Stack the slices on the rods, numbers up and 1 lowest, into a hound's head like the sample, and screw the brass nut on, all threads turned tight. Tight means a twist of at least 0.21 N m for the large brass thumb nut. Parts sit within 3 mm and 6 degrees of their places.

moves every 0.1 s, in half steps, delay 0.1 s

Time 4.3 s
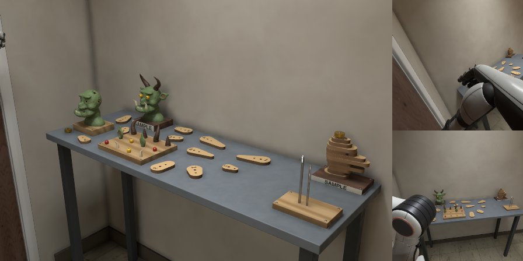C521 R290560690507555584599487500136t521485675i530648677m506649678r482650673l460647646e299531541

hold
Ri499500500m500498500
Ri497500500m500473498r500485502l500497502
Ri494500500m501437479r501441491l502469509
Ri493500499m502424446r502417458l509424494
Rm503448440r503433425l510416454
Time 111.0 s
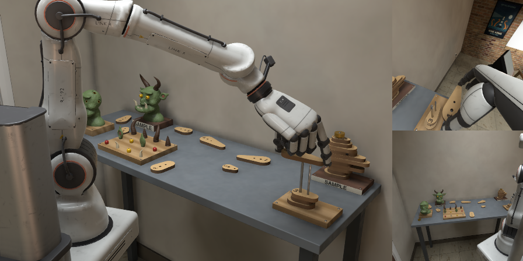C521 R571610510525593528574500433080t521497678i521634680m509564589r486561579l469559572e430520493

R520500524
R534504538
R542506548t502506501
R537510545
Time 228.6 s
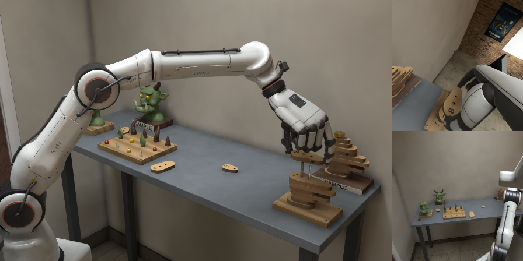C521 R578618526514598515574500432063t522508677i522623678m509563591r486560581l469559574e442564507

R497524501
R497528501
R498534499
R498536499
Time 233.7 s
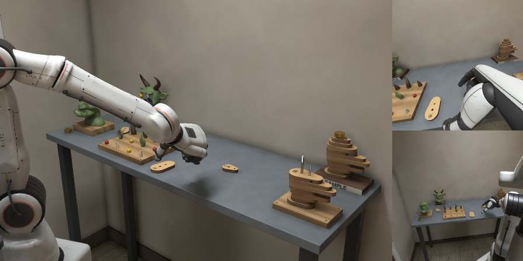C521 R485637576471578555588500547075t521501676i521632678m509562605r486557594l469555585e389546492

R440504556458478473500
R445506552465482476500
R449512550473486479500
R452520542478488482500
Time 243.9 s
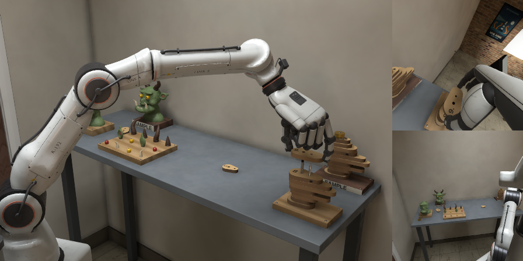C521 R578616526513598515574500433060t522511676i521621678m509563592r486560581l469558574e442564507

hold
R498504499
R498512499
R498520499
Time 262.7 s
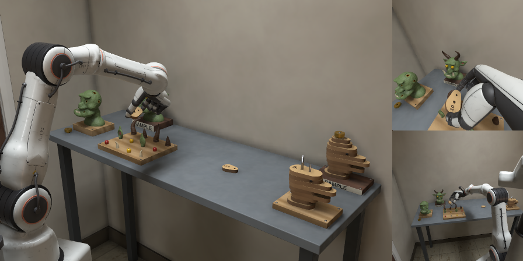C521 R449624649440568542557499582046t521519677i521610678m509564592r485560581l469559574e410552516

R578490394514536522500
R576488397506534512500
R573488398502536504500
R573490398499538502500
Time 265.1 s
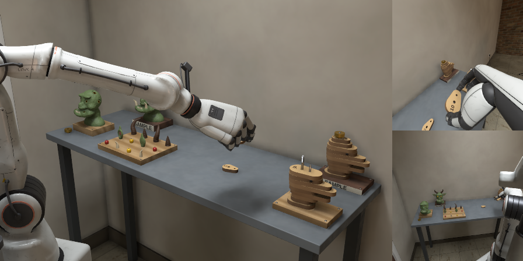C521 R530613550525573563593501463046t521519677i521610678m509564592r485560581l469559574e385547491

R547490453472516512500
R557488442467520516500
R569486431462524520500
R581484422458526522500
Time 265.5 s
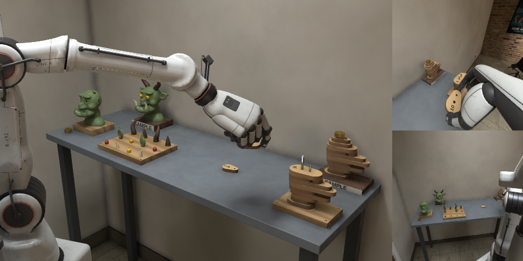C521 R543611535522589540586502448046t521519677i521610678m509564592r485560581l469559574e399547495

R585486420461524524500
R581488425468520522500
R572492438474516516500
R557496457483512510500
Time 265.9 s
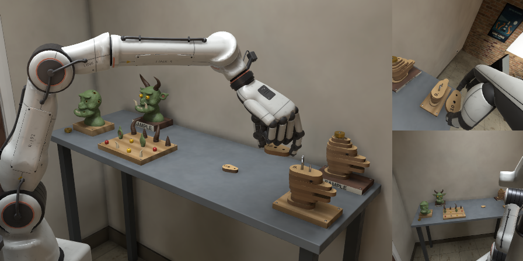C521 R558609519512598517577501436046t521519677i521610678m509564592r485560581l469559574e419551500

R543500476491506506500
R535504492
R517502500
R503500502
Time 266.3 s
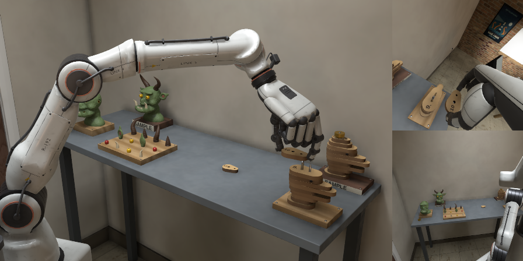C521 R567610514508599511575501433046t521519677i521610678m509564592r485560581l469559574e433558502

R497496501499500497500
hold
R499498502
R510498514498500499500
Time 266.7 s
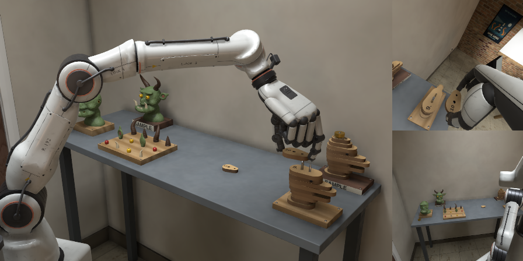C521 R568610514509599511575501433046t521519677i521610678m509564592r485560581l469559574e433558503

R522500532
R531506546
R537510548
R528512537499498497500
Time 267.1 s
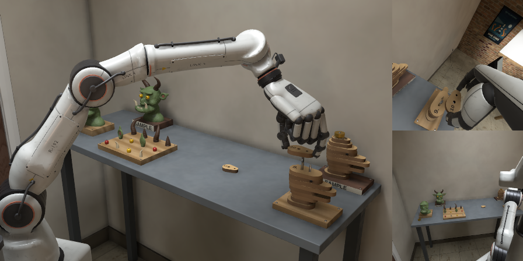C521 R574611523509599510574500433046t521519677i521610678m509564592r485560581l469559574e442564507

R515512525
R506508512
R502508504
R500508500
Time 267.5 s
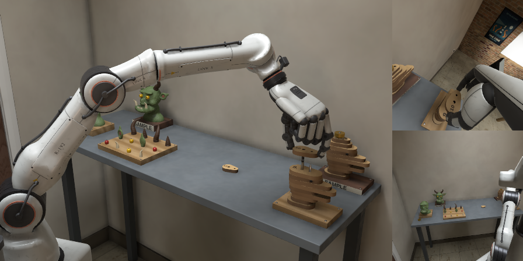C521 R577614527510599509575499434046t521519677i521610678m509564592r485560581l469559574e445567509

R498506499
R498504499
R497502501
hold
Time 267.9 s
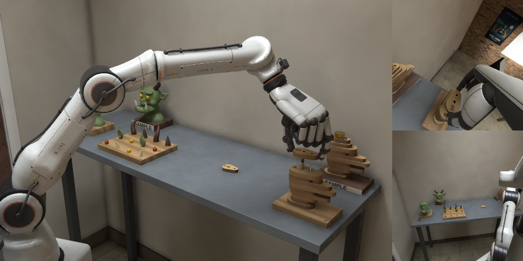C521 R577615527510599510575499434046t521519677i521610678m509564592r485560581l469559574e444566509

hold
R499502497
hold
R499500497
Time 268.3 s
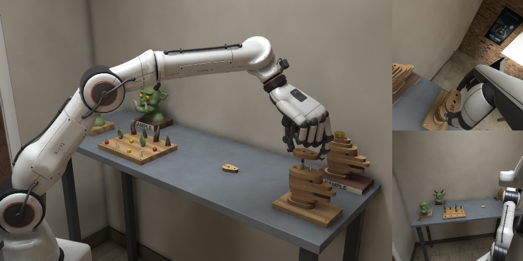C521 R577615526510599510575499434046t521519677i521610678m509564592r485560581l469559574e444566509

hold
hold
Rt499507500i501494500
hold
R497500501
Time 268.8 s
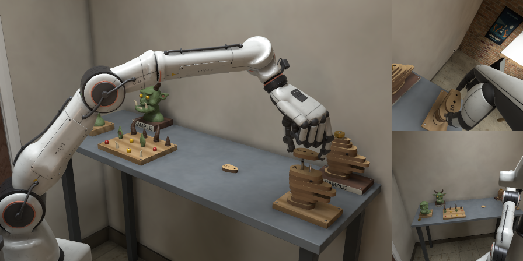C521 R578615526510599510575499434046t520519677i521610678m509564592r485560581l469559574e445567509

R494500501
R493500503
R492500504
hold
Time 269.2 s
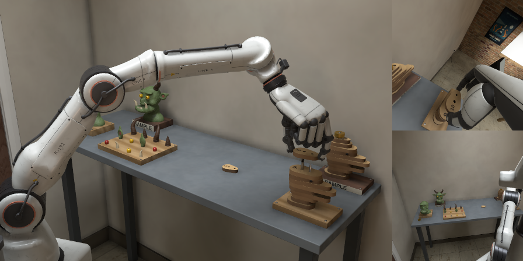C521 R577615527510599510575499434046t520519677i521610678m509564592r485560581l469559574e444566509

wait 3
Rt501507499i501493499
R497496501
R494496501
hold
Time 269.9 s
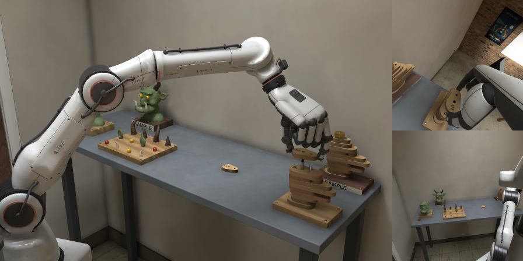C521 R577615527510599510575499434046t520520677i522610678m509564592r485560581l469559574e444566509

hold
hold
hold
R498506499
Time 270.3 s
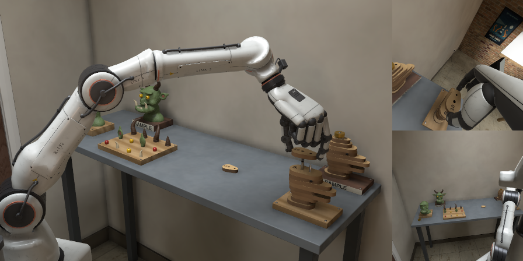C521 R576615527510599510575499434046t520520677i522610678m509564592r485560581l469559574e443566509

R498516499500502500500
R498526499
R500528500
R498528499t502507500i500493500
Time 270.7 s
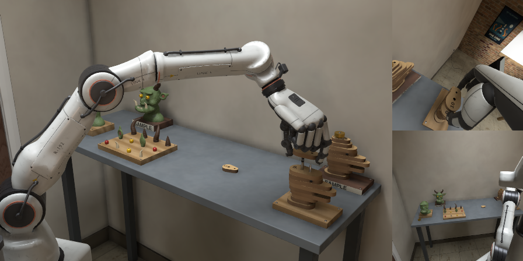C521 R577619527510599510575499433041t520523676i522606678m509564592r485560581l469559574e444566509

R497524501t501505500i500495500
R497518501t501505500i500495500
R497510501t500502500i499500500m500498514r500497513l501496511
Rt500501500i499500500r500497512
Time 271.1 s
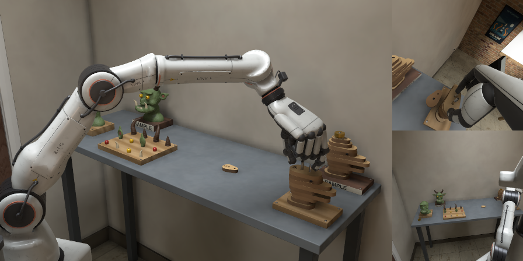C521 R577625527510599510575499433030t522530676i522599678m509562595r486558585l469557577e443566509

Rt500499500i500502500r500499509l501498508
Rt500501500i500499500
Rt500505500i500495500m500501498r500500498l500501498
Ri500494499m500499495r500500496l501500496
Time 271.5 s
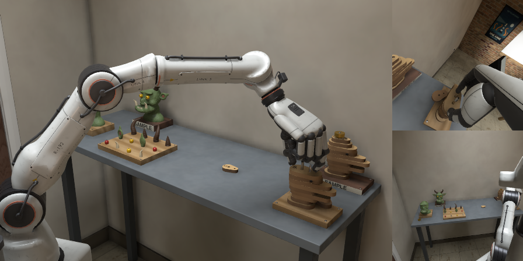C521 R577625527510599510574499433028t522531676i522600678m509562605r486557593l470555584e443566509

Rt500498500i500504500m500500501r500500501l500500501
Rt500490500i500512500
R497494501t500485501i500518501l500500502
R498490499t500484500i500517500
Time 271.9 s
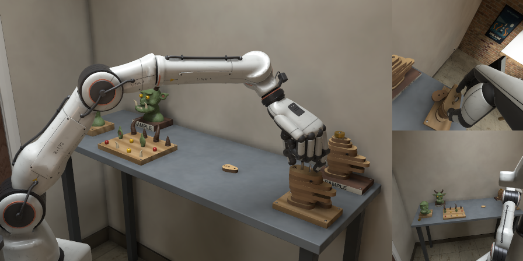C521 R577625527510599510574499433040t522524677i522610678m509562605r486557594l469555585e443566509

R498490499t500487500i500513500
R498492499
R497494501i500502500
hold
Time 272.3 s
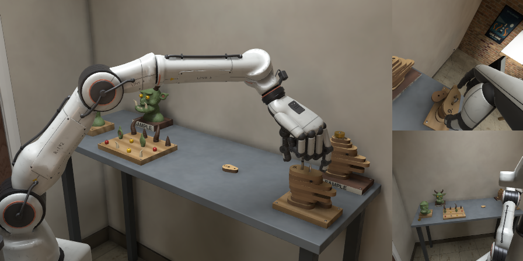C521 R577623527510599510574499433059t522511677i522622678m509562605r486557594l469555585e443566509

hold
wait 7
R490490490t500502500i500498500
R480482479
R471478468
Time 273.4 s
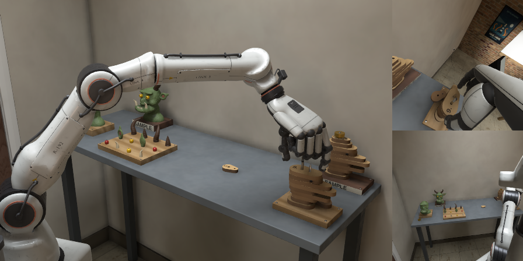C521 R575622525510599510574499433058t522512677i522621678m509562605r486557594l469555585e441564508

R463478462503500499500
R456474458508498496500
R454468458515494489500
R456470469525490481500
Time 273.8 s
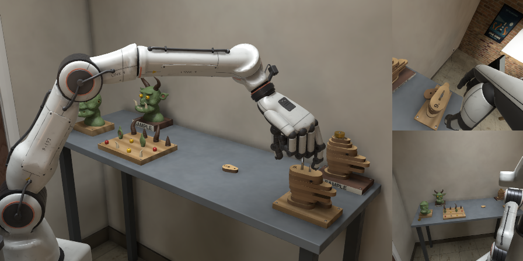C521 R568617518513598514576500434057t522513677i522620678m509562605r486557594l469555585e433558503

R460476487533488474500
R467484499537488472500
R469488506537488475500
R474490506532490478500
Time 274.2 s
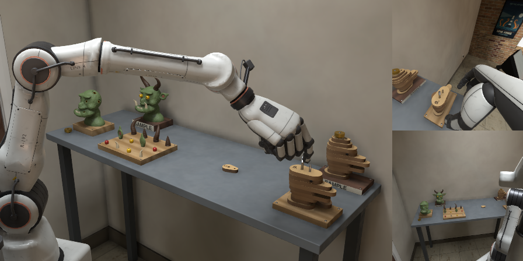C521 R560612517529586542582500443057t522513677i522620678m509562605r486557594l469555585e409549495

R481492506527492482500
R485494507524492487500
R487496505520492489500
R488498506517492490500
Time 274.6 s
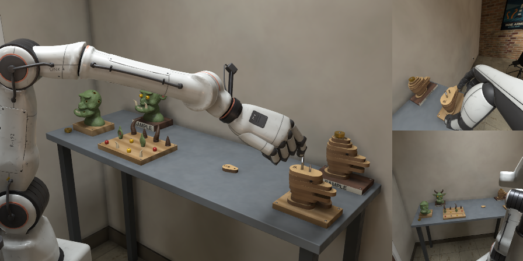C521 R557610520535573558585500448057t522513677i522620678m509562605r486557594l469555585e403547493

R488496506516492491500
R489496509515492493500
R488496511516490491500
R484494513517486493500
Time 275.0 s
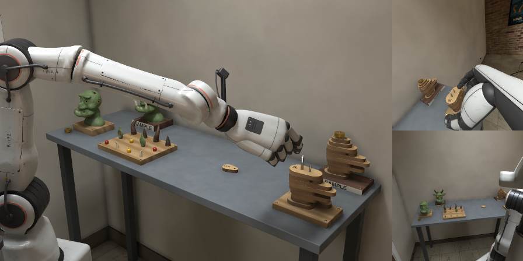C521 R555609521536565567588500453057t522513677i522620678m509562605r486557594l469555585e401547493

R479488520516480494500
R469478537511466495500
R460468555504452498500
R455464561502444501500
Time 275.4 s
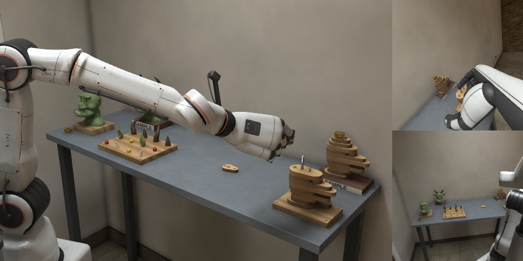C521 R548605530520558579597499476057t522513677i522620678m509562605r486557594l469555585e402547492

R454466563502442501500
R454466566500442500500
R452464569497444501500
R447464573496446502500
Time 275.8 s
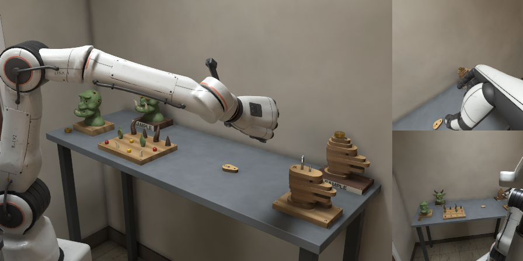C521 R538598542490558581599499513057t522513677i522620678m509562605r486557594l469555585e408548491

R446464575497450501500
R451468563502462501500
R460476550505474503500
R468484536505486503500
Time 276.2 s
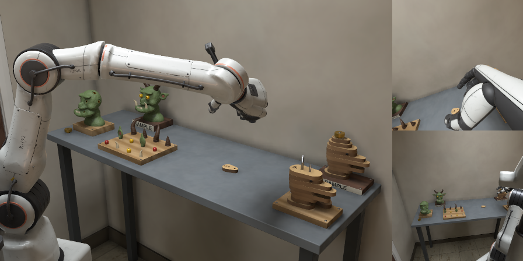C521 R525591557464559573590499544057t522513677i522620678m509562605r486557594l469555585e416550493

R477488526
R485492514
hold
hold
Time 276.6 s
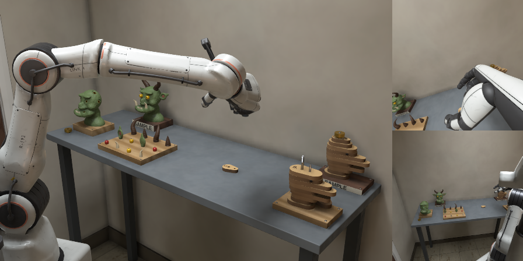C521 R522589561462558573589500546057t522513677i522620678m509562605r486557594l469555585e415550493

R498498499
hold
B499496500
B497490500
B495483500
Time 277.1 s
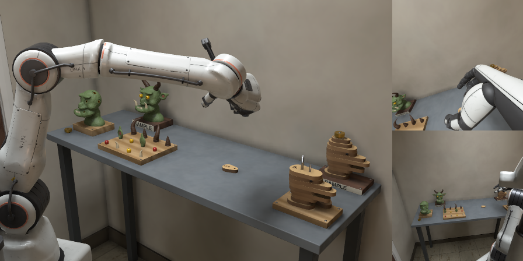C521 R522589561462558573589500546057t522513677i522620678m509562605r486557594l469555585e415550493

B494476500
B492469500
B490463500
B489457500
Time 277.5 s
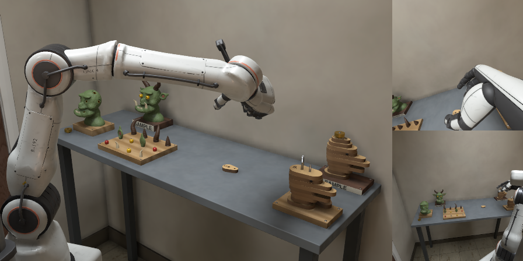C521 R532589554462558573589500546057t522513677i522620678m509562605r486557594l469555585e423550487

B488452500
B486447500
B485443500
B484439500
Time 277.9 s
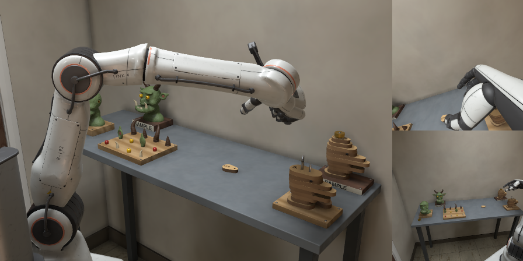C521 R554589540462558573589500546057t522513677i522620678m509562605r486557594l469555585e447550472

B483437500
B482433501
B482432501
B482431500
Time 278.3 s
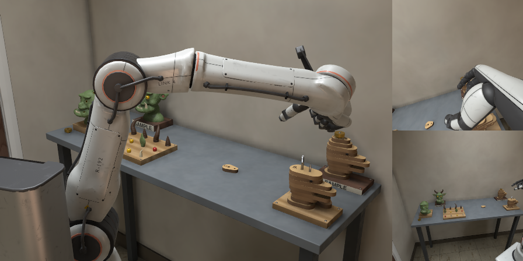C521 R576589525462558573589500546057t522513677i522620678m509562605r486557594l469555585e466550460

B482431500
B481431500
B482433500
B483435500
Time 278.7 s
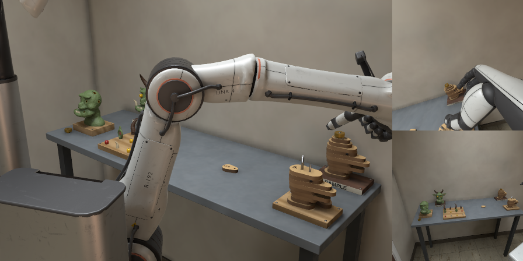C521 R602589508462558572589500546057t522513677i522620678m509562605r486557594l469555585e492550442

B484437500
B484441500
B485444500
B487450500
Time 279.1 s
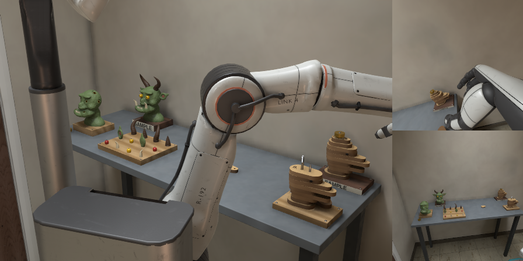C521 R628589491462557573589500546057t522513677i522620678m509562605r486557594l469555585e521550423

B488454500
B489460500
B491465500
B493472500
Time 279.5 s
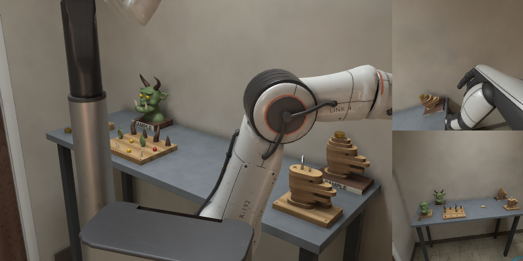C521 R642589482462557573589500546057t522513677i522620678m509562605r486557594l469555585e533550415

B495480500
R496498502500500500500 B496486500
B498493500
hold
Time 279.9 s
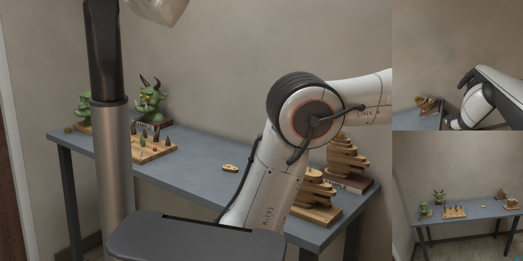C521 R649589477462557573589500547057t522513677i522620678m509562605r486557594l469555585e542550409

hold
hold
hold
R492506512500496500500
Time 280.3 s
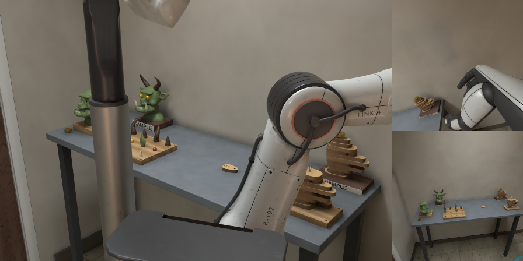C521 R649589477462557573589500546057t522513677i522620678m509562605r486557594l469555585e542550409

R485516526498492499500
R481526538498486499500
R478532546498480499500
R474542562498470499500
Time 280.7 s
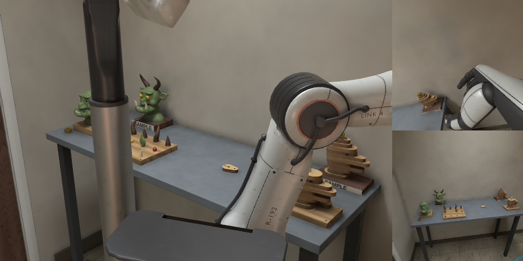C521 R645595485455559567583500555057t522513677i522620678m509562605r486557594l469555585e546551411

R469550576498460499500
R462558586500450500500
R456560589502444501500
R452560586502442501500
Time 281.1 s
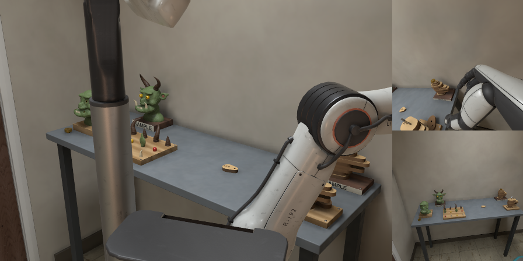C521 R636607502434559547558500581057t522513677i522620678m509562605r486557594l469555585e562559419

R450556582500442500500
R448556586500442500500
R444558588501444498500
R438564586501446488500
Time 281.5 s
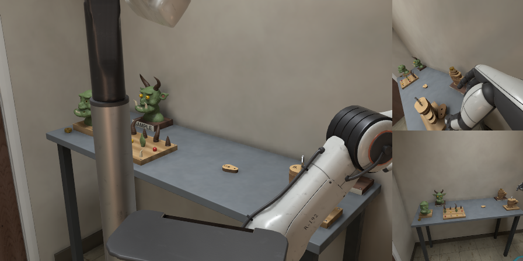C521 R624620519421560513517501598057t522513677i522620678m509562605r486557594l469555585e578575435

R436562575501454481500
R442556552501466481500
R453550529502478487500
R469538510502490494500
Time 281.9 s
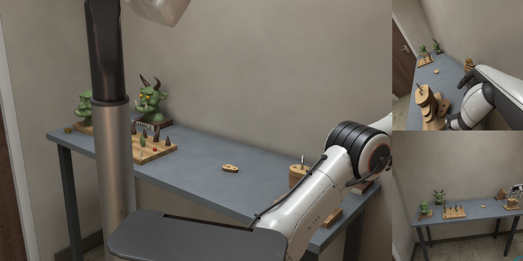C521 R613634530429570492489500599057t522513677i522620678m509562605r486557594l469555585e579583447

R479530502
R490514498501502498500
hold
hold
